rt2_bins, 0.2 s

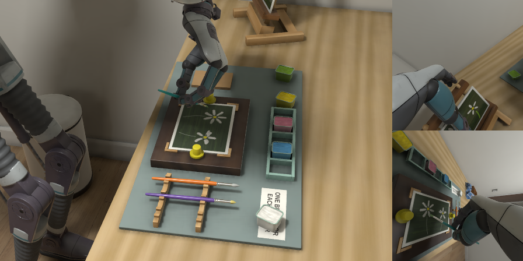R 531 -79 118, -38 -52 -76, 82 -57 -2, 2, tips 21 46 153, 34 68 155, 10 68 155. L 636 472 222, 0 0 -100, -100 0 0, 119, tips 21 13 152, 30 -130 154, 6 -130 154. Camera 833 -976 781, -23 74 -63, 96 29 -1

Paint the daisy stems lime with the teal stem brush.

0 125 122 121 125 126 131 255 129 129 128 128 128 128 128 128 128 128 128 128 128 128 128 0 128 128 128 128 128 128 128 128 128
